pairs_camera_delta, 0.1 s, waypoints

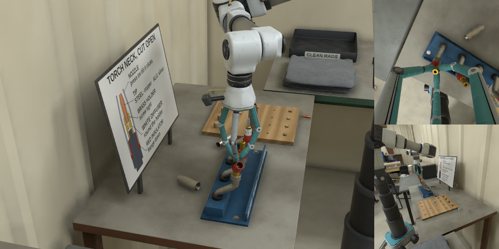R 128 80 1276, 2 88 47, 27 -46 85, 10, tips 0 -11 199, 10 6 198, -9 5 199. Base. Camera 869, -2 -88 -48

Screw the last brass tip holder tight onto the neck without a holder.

position x=+1 y=+4 z=+0 rotation rx=-11.6 ry=+3.6 rz=-5.0 grip=-10 thumb thumb_x=+0 thumb_y=+11 thumb_z=-4 index index_x=-13 index_y=-9 index_z=-4 middle middle_x=+13 middle_y=-10 middle_z=-6 | base forward=+0 left=+0 turn_left=+0.0
